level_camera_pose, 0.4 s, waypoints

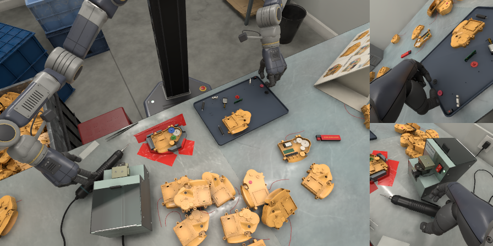R -337 656 236, 12 95 28, 73 10 -68, 60, tips 15 10 124, 23 84 125, 6 85 125, -10 40 66, -21 39 60. L 285 694 594, 0 100 -1, -28 1 96, 9, tips 18 -30 106, 18 -64 108, 6 -44 74, -10 -41 66, -21 -39 60. Base. Camera 738, -4 86 51, 100 4 0
R416664309512595528573510432060t500500500i500500500m500500500r500500500l500500500 L571673398500600499472501596009t500500500i500500500m500500500r500500500l500500500 B500500500

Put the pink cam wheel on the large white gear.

Ri500501500 L572676401501600500443501582009
